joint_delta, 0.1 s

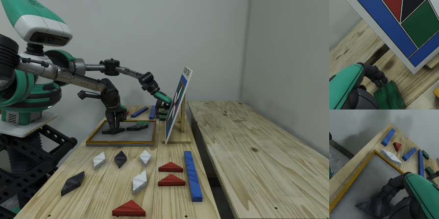R joints -46 127 50 118 131 -40 -53, 432 -91 831, -1 2 -100, -1 100 2, 33, tips 14 23 124, 23 71 126, 6 71 125, -10 42 56, -22 41 51. L joints 102 42 -95 92 60 -57 52, 651 133 817, 0 -1 -100, -99 14 0, 64, tips 15 -8 125, 24 -86 126, 6 -86 126, -10 -40 66, -22 -39 60. Torso joints 155. Base. Camera 652 -926 1155, -1 96 -27, 100 1 0

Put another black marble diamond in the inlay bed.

R500499499501499501500485t500506499i500496499m500496500r500500500l500500500 L500500500499500500500493t500496500i500505500m500506500r500500500l500500500 B500500500
